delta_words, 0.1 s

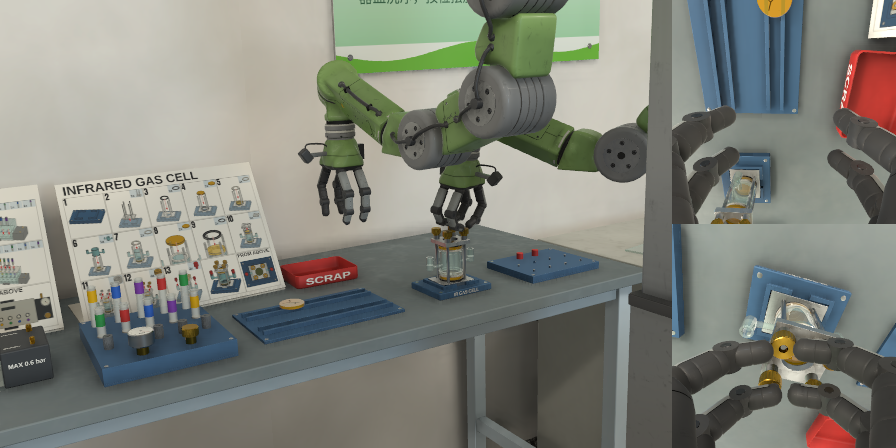R 231 338 1447, -9 99 10, -72 0 -69, 13, tips 18 -14 131, 18 14 132, -18 10 130, -18 -10 131. L 1 288 1420, 0 100 0, -45 0 89, 74, tips 19 45 146, 18 -45 147, -18 -45 146, -18 45 146. Base. Camera 467, -1 21 98, 100 5 0

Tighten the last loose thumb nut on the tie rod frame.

R away 1 cw 4 close 1t500499499i500499499m500495500r500505500 L right 0 open 1t500500500i500500500m500500500r500501500 B500500500
